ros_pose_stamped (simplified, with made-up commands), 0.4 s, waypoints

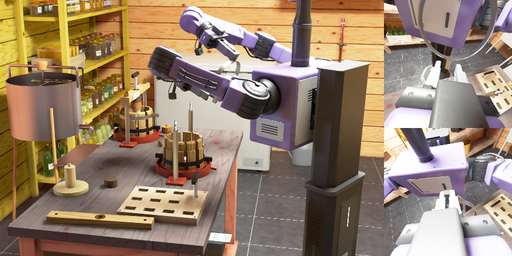R 252 104 439, -84 -11 -53, -13 99 -1, 11. L 351 117 286, -90 -13 -41, -14 99 0, 36. Base. Camera -875 1520 712, 65 -70 -28, -73 -68 0
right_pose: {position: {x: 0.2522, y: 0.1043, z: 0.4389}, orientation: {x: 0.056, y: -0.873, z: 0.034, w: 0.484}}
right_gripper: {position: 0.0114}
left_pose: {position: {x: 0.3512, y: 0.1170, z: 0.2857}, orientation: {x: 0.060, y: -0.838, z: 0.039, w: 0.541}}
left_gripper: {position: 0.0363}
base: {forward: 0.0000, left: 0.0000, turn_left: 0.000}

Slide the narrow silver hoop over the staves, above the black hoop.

right_pose: {position: {x: 0.2514, y: 0.1049, z: 0.4388}, orientation: {x: 0.055, y: -0.873, z: 0.034, w: 0.483}}
right_gripper: {position: 0.0003}
left_pose: {position: {x: 0.3278, y: 0.1145, z: 0.2744}, orientation: {x: 0.055, y: -0.844, z: 0.036, w: 0.532}}
base: {forward: -0.0001, left: 0.0000, turn_left: 0.001}
